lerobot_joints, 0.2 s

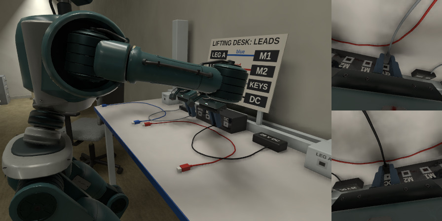R joints 77 26 -88 90 -120 78 -114, 550 -87 44, 34 0 -94, -1 100 0, 17. L joints 80 26 -92 91 62 -76 70, 545 81 45, 34 -1 -94, -1 100 -1, 17. Torso joints 330. Base. Camera -26 -709 337, 46 85 -28, 88 -47 0
{"right_j1.pos": 77.2, "right_j2.pos": 26.0, "right_j3.pos": -87.9, "right_j4.pos": 89.8, "right_j5.pos": -119.8, "right_j6.pos": 78.1, "right_j7.pos": -114.0, "right_grip.pos": 15, "left_j1.pos": 79.9, "left_j2.pos": 25.7, "left_j3.pos": -91.5, "left_j4.pos": 90.8, "left_j5.pos": 62.4, "left_j6.pos": -76.1, "left_j7.pos": 69.6, "left_grip.pos": 15, "t1.pos": 329.9, "forward.pos": 0.0, "left.pos": 0.0, "turn_left.pos": 0.0}

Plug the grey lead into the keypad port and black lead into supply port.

{"right_j1.pos": 77.3, "right_j2.pos": 26.2, "right_j3.pos": -87.8, "right_j4.pos": 89.4, "right_j5.pos": -119.7, "right_j6.pos": 78.0, "right_j7.pos": -114.1, "right_grip.pos": 0, "left_j1.pos": 79.9, "left_j2.pos": 25.9, "left_j3.pos": -91.4, "left_j4.pos": 90.1, "left_j5.pos": 62.6, "left_j6.pos": -75.9, "left_j7.pos": 68.8, "left_grip.pos": 0, "t1.pos": 329.9, "forward.pos": -0.1, "left.pos": 0.0, "turn_left.pos": 0.0}
